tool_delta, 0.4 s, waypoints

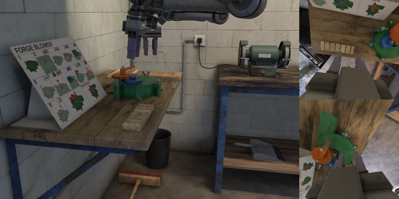R 2 187 1405, -1 100 1, 93 0 36, 33. L -60 147 1061, -12 99 3, 23 0 97, 44. Base. Camera 1217, 0 29 96, 100 0 0

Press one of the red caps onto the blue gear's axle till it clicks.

R507547536500499476500 L500500500500500500500 B500500500
